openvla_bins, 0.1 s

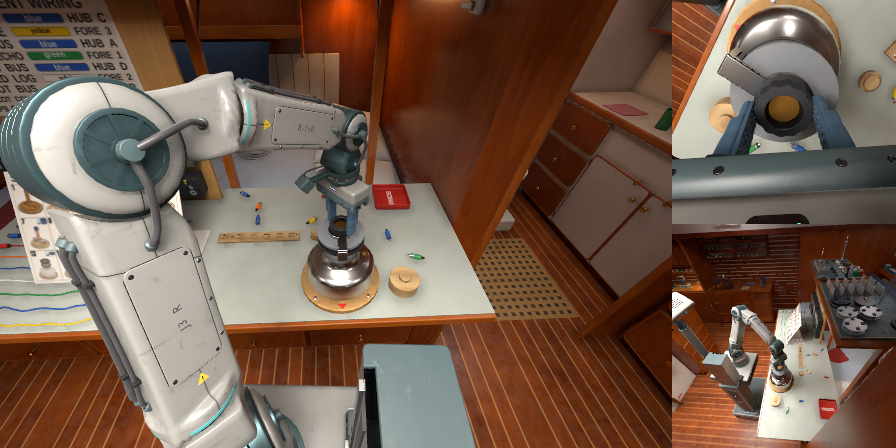R 12 -4 647, 0 73 68, -68 -50 54, 52. Base. Head -89 43. Camera 653, 0 -73 -68

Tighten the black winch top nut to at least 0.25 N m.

128 129 129 128 157 155 98 128 128 128 128 128
